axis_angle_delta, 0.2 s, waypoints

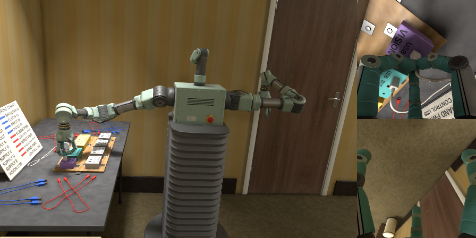R 232 -475 273, 0 0 -100, 100 0 0, 142, tips 0 -82 147, 71 41 147, -71 41 147. L -116 708 76, 0 2 -100, -91 42 1, 2, tips 0 7 133, 9 -5 128, -6 -9 134. Base. Camera -1567 279 719, 96 -11 -27, -9 -99 7

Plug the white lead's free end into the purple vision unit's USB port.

right position: -0.1 0.0 0.0; rotation: -0.84 -0.55 0.03 0.1
left position: 0.1 -0.3 -1.2; rotation: -0.97 -0.19 -0.15 0.8; gripper: 0.0; thumb: 0.0 -1.2 -0.8; index: -0.7 0.4 -0.5; middle: 1.6 1.4 -1.5
base: 0.0 0.0 0.0
